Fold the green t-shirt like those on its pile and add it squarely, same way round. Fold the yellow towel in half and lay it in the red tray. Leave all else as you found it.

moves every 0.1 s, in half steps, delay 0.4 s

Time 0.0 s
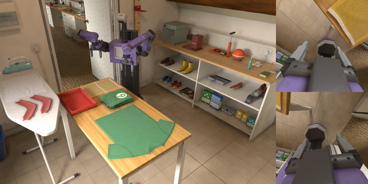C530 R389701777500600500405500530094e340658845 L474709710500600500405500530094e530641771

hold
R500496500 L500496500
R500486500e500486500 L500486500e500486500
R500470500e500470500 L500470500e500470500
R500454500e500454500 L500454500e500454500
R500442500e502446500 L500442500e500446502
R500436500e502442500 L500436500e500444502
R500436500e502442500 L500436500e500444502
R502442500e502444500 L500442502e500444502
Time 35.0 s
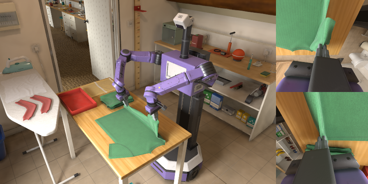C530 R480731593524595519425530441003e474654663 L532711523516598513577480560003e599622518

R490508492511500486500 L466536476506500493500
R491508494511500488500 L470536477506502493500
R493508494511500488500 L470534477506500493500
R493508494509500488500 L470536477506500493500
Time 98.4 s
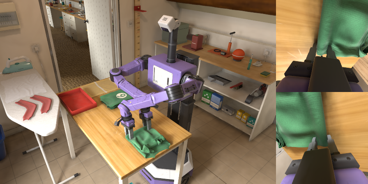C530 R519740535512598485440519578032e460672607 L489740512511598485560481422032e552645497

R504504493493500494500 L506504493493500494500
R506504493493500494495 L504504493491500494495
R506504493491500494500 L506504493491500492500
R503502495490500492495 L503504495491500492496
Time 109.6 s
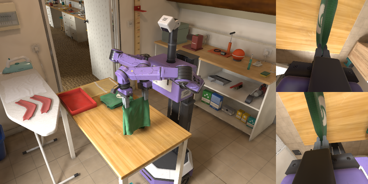C530 R514682541506600493439509579008e462634612 L484682517505600494561492421007e563620503

R491470512 L491470512505500503500
R494474511505500503500e507484504 L492474510505500503500
R494482507 L494482507
hold
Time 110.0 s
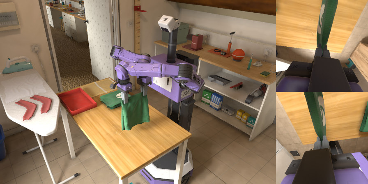C530 R512676543503600497439504579008e464629614 L482676520502600498561497421007e563618504

hold
hold
hold
hold
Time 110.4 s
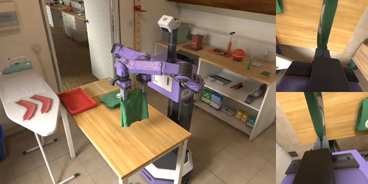C530 R511671545501600500439500579008e465626615 L481671522500600500561500421007e563617505

hold
hold
hold
hold
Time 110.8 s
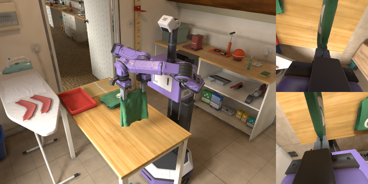C530 R511671545500600501439500579008e465626615 L481671522500600501561500421007e563617505

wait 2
B496500500
B483500500
B467500500
L509494508 B455500500
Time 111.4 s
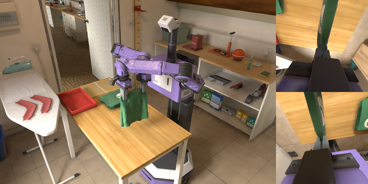C530 R511671545500600501439500579008e465626615 L481671522500600501561500421007e563617505

B451500500
B453500500
B464500500
B480500500
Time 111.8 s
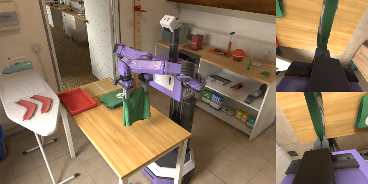C530 R517672550501600501439500579008e471626619 L487672527501600501561500421007e568617509

B495500496
B501500487
B501500474
R499500504 B500500461
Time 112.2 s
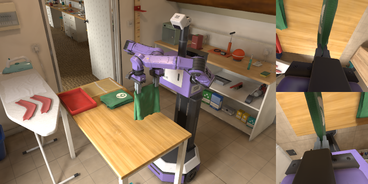C530 R533670563500600500439500579008e486626631 L503670540500600500561500421007e583617521

L502496509 B500500449
R501498506 B500500439
L495500503 B500500432
B500500427
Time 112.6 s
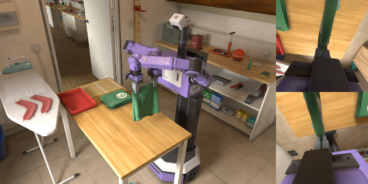C530 R528671564501600501443500582008e487626636 L497671543500600501557501418007e581617522

B500500424
B500500422
B500500423
B500500427
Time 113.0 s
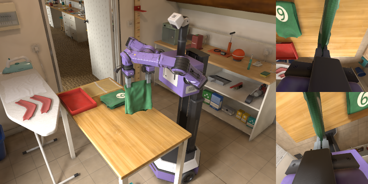C530 R518671578501600501459500591008e490626654 L484671562500600501541501409007e563617526

R500500500 B500500434
B500500442
B500500452
B500500463
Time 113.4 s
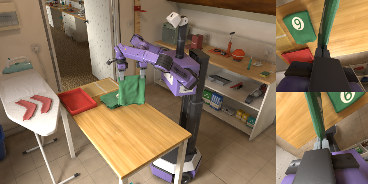C530 R508671596501600500481500598008e498626676 L471671589501600501519500402007e540617536

L501500496 B500500475
R501500496 B500500488
L501500494
hold
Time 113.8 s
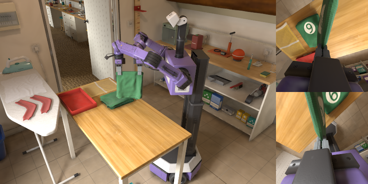C530 R504671611501600500497500600008e508626692 L467671609501600500503500400007e524617546

hold
hold
hold
hold
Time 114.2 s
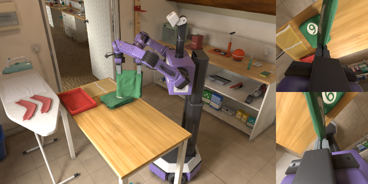C530 R504671613501600500501500600008e511626696 L466671613501600501499501400007e521617549

hold
hold
hold
hold
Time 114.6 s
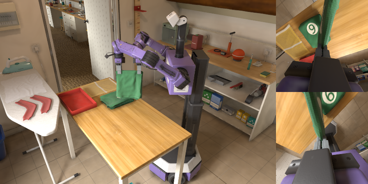C530 R504671613501600500501500600008e511626696 L466671613501600501500501400007e521617549

hold
hold
hold
hold
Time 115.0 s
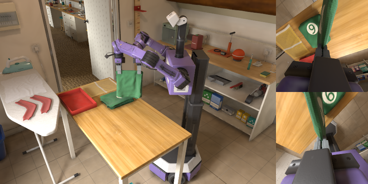C530 R504671613501600500501500600008e511626696 L466671613501600501500501400007e521617549

hold
hold
hold
hold
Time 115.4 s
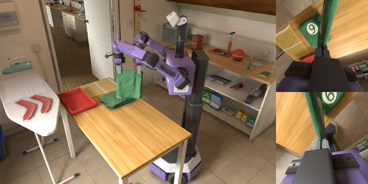C530 R504671613501600500501500600008e511626696 L466671613501600501500501400007e521617549

hold
hold
hold
hold
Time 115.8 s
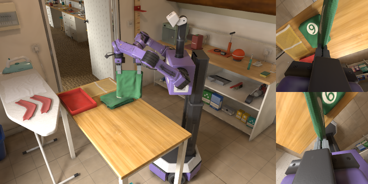C530 R504671613501600500501500600008e511626696 L466671613501600501500501400007e521617549

hold
hold
hold
hold
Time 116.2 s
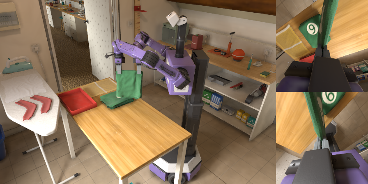C530 R504671613501600500501500600008e511626696 L466671613501600501500501400007e521617549

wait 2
R495498505500492500500 L495498497500492500500
R490498510500484502500 L488498491500484502500
R483496515500478502500 L482496488500478502500
R478496516502476502500 L479496485500478502500
R474496517502474500500 L479496483502476500500
R472496517502474500500e491518506 L477496481502474500500
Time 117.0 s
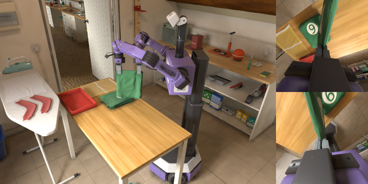C530 R504671613501600500500500600008e511626696 L466671613501600501500501400007e521617549

R470494518502472500500e491520506 L477494481502472500500
R467494520504470501500e491520506 L477494481502470500500
R465494521504468501500 L477494481504468501500
R463496521504466501500 L478494479503466503500
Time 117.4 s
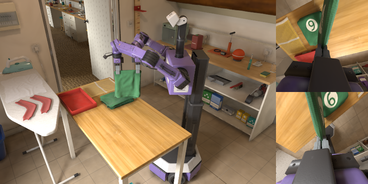C530 R500670616500600501486499599008e510627698 L463670610500600501514501401007e521617550

R459496520504464501500 L476496477503464503500
R457496519503464503500 L477494475503462503500
R455494519505462503500e492522500 L479496475503462503500
R453494519505462503500 L478494477503460503500
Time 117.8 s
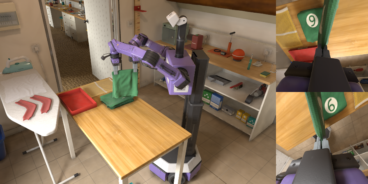C530 R495670619499600502469498595008e509631699 L459670607500600502530502405007e521616550

R451494518505460503500 L480494477505460503500
R447496517505460505500 L481494475505460503500
R445496517505460505500 L483496476505458505500
R444498515505460505500 L483496476505458505500
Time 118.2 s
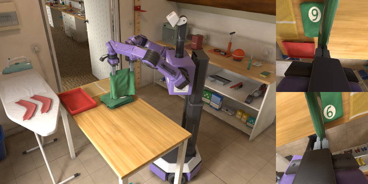C530 R488669622498600504450495586008e508634700 L455669603498600504550505414007e522615549

R442498514505458505500e493516492 L484498478505458505500
R440498512505458507500e495512493 L484498478505458505500
R439498509505458507500e497508493 L486498479503456507500
R439498508504458509500e496508491 L486498479503456507500
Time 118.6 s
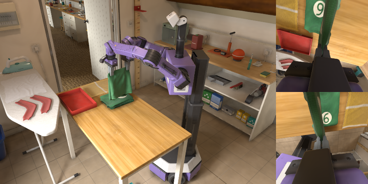C530 R479668625494600506431492572008e506637699 L452668599494600506569508428007e524615548

R440498506504456509500e496512491 L488498481502458509500e512490492
R438498503502456509500 L490500481502458509500
R436500501502456509500 L489498483502458509500
R434500500502458511500 L489498483502458509500
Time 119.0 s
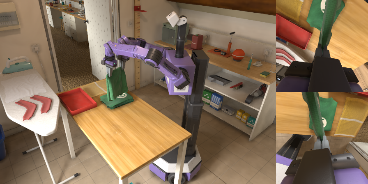C530 R469668627490599507416488553008e505640697 L449668595490599507584512447007e526613547

R437500499502458511500 L491500486502458511500
R437500497501460513500 L490500488502458511500
R440500493501460513500e494526478 L492500490501458513500
R438500493501460515500 L492500490501460513500
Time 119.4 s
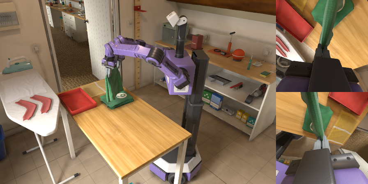C530 R458667628484599505406483530008e504643695 L447668592483598505594517470007e528611546

R439500491499460514500 L491500492499460512500
R441500489499462514500 L491500492499462512500
R443500488497462514500 L491500494498462512500
R446500486497464514500 L493498496498464512500
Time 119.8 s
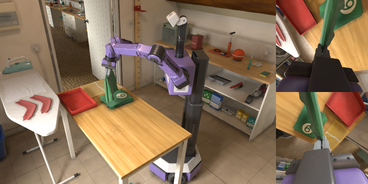C530 R447668628477597501403477506008e502648691 L445668590477597501597523494007e530608547

R448500485497464514500 L493500496498464512500
R448500483497466514500e501514476 L493500496496466511500
R450500483495468513500 L492500498496468511500
R455500482496470511500 L492500498496468511500
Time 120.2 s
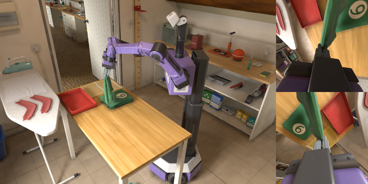C530 R437668626471596495406470485008e502651687 L443668589470595495594530515007e533605551

R457500483494472511500 L492500500496470511500
R461498481494472511500e503484486 L494500501496472509500
R463498484494474511500e503486486 L494500501496474509500
R464498484494476511500 L494500501494476507500
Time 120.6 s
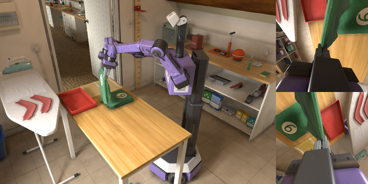C530 R428668624466593487413464466008e502653683 L442668588466593487587537533007e534603557

R469498483494478509500 L494500501494478507500
R472498486494482507500 L494502501494480507500
R482498490497488505500
hold
